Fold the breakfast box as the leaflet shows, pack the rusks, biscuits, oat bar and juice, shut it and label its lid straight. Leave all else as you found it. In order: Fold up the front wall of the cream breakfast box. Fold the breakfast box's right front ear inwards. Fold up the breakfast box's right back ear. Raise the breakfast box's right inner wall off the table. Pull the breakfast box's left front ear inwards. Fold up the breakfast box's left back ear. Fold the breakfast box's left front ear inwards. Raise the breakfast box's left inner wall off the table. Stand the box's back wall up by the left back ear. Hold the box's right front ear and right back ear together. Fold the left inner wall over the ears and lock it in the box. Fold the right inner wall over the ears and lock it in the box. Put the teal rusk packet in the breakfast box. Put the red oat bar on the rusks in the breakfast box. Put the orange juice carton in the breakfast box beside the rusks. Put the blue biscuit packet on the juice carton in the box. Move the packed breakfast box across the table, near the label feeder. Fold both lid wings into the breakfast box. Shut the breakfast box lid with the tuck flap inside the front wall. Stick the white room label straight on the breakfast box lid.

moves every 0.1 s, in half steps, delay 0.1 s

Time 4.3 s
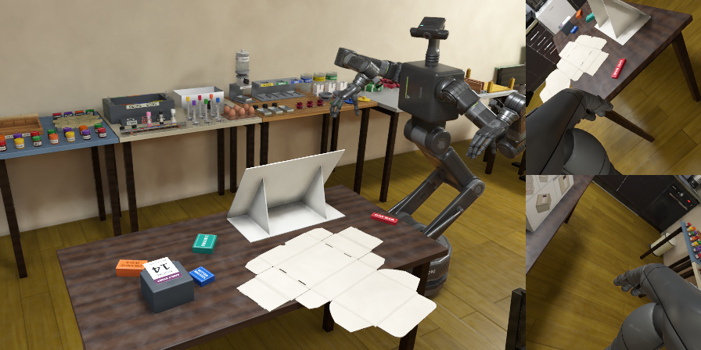C523 R600646785500600500406500467096t515488623i521606624m504606625r487607622l472604602e608597872 L717653688500600500594500533096t515512623i521394624m504394625r487393622l472396602e772660736

R500498502
R502500501499500496500
R506504500496502493500
R512506499492502485500e499502504
R520510497489504480500e500500506
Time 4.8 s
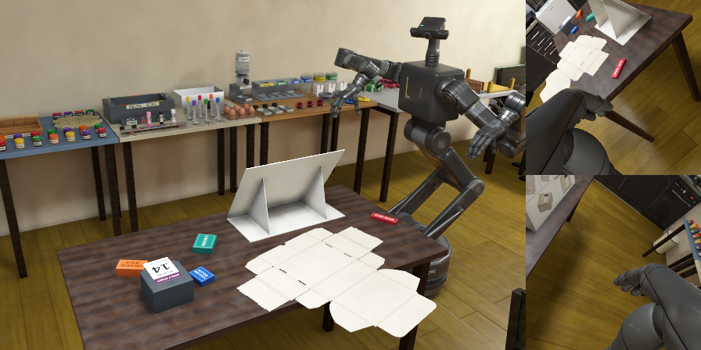C523 R601646784503600498405502467096t515488623i521606624m504606625r487607622l472604602e608598872 L717653688500600500594500533096t515512623i521394624m504394625r487393622l472396602e772660736

R526510497487506474500e496502509
R534512495483508467500e495508512
R539508492481510459500e495506514
R545504491478514454500e494510518
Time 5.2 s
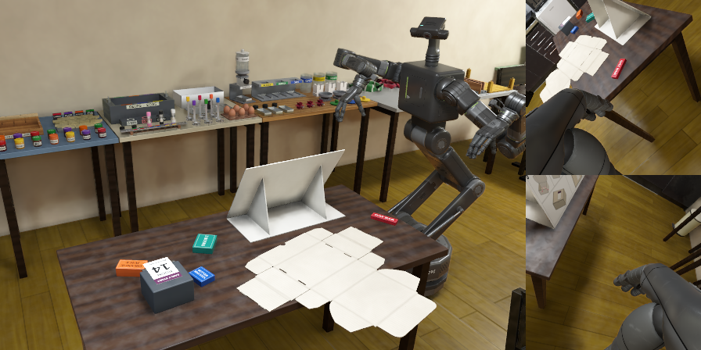C523 R608648783522597488406517470096t515488623i521606624m504606625r487607622l472604602e607599874 L717653688500600500594500533096t515512623i521394624m504394625r487393622l472396602e772660736

R549498490477518448500e493512522
R555492490475520442500e493512529
R557484488474524437500e493514529
R556470486472528431500e493514531
